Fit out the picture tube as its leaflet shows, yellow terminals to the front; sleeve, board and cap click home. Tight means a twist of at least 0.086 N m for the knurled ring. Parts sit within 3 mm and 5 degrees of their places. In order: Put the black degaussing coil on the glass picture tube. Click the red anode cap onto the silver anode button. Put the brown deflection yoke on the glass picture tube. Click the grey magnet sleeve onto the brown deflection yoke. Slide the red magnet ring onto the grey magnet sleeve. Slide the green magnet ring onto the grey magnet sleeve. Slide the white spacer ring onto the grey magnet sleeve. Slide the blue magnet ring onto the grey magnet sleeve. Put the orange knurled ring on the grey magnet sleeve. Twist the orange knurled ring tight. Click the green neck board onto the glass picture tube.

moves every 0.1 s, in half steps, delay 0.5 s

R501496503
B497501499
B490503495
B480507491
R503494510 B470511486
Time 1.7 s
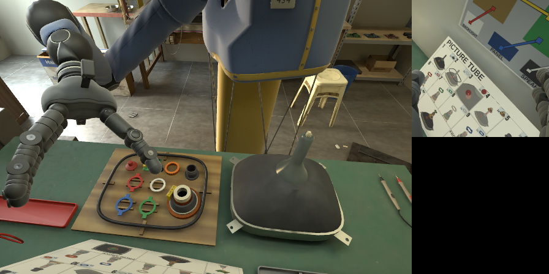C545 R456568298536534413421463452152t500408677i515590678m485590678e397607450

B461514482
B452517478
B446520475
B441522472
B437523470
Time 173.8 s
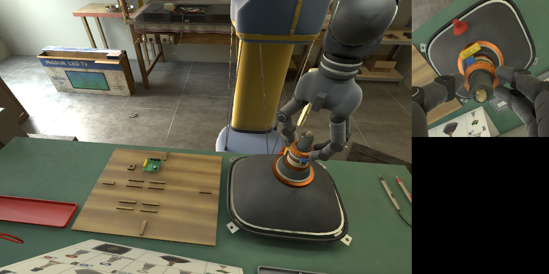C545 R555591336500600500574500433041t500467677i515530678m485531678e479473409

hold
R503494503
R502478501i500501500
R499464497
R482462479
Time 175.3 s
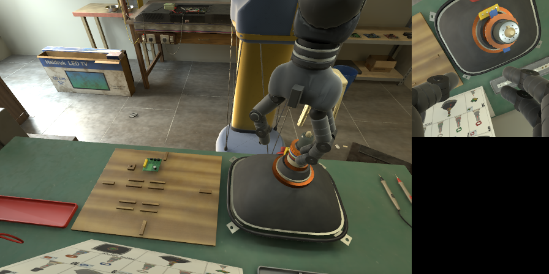C545 R536583327500600493585497447061t500457677i515541678m485541678e470466416

R445538532476432534500e413566542
R447538530478432539500e427560540
R452536530481434542500e436556539
R452538530487436544500e438566538
R453534526490436547500e445558538
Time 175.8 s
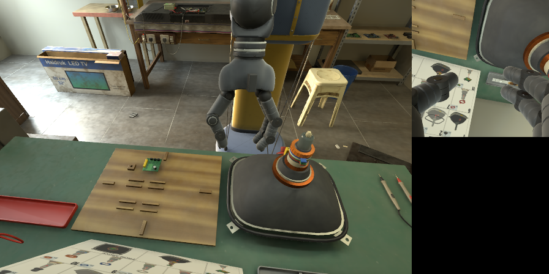C545 R517589337497594465599506510062t500457677i515541678m485542678e444464433

R451538525498436548500e451550536
R451536525505436546500e456548536
R453534526515436543500
R453534526522434541500e475528523
R452532523527434539500e479532518
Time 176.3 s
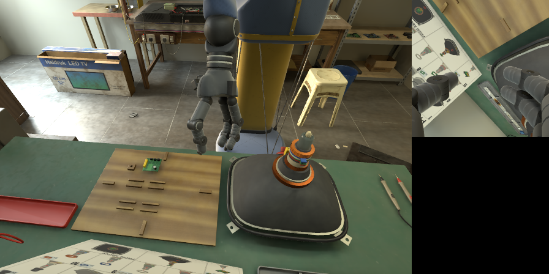C545 R502599344493585447567543560062t500457677i515542678m485542678e426480444

R450536523530434536500
R450534523532432530500
R450534523533432526500e489522509
R447534524535430523500e489526507
R444538527534430518500e499518497
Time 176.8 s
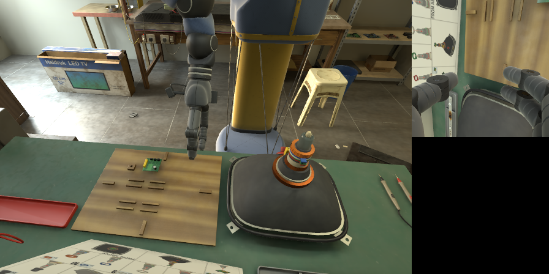C545 R489609350490585449501551586062t500457677i515542678m485542678e416489451

R440540526534428512500e501502498
R438544527533428507500
R430548531533428503500
R425552533530432500500
R432546531520452498500e490536505
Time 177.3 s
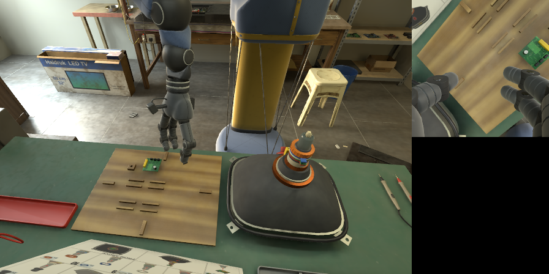C545 R475620357492595470438519576062t500457677i515542678m485542678e413494454

R448536527511474499500e480554516
R471518517504490499500e481544517
R491504507
hold
hold
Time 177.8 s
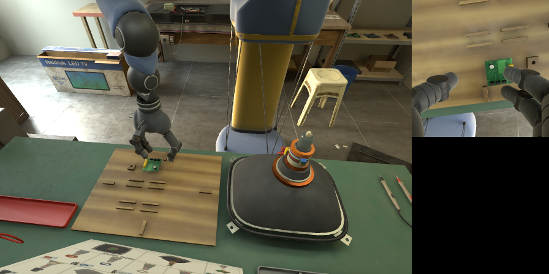C545 R457633365497600496403498525062t500457677i515542678m485542678e413495453

hold
hold
R502516501499498502500
R503534499
R503542499
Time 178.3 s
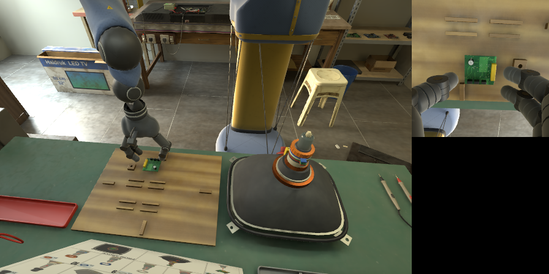C545 R450639368499600501401499513062t500457677i515542678m485542678e410503457

R502536501
R501528503
R501516503
hold
R501500503
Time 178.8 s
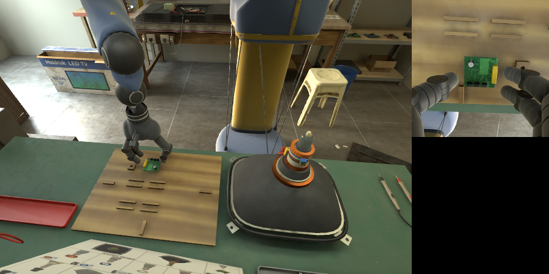C545 R450642368498600501401498512062t500457677i515542678m485542678e411504455

hold
Rt500505500i500495500m500495500
hold
Rt500505500m500495500
Rt500505500i500495500m500495500
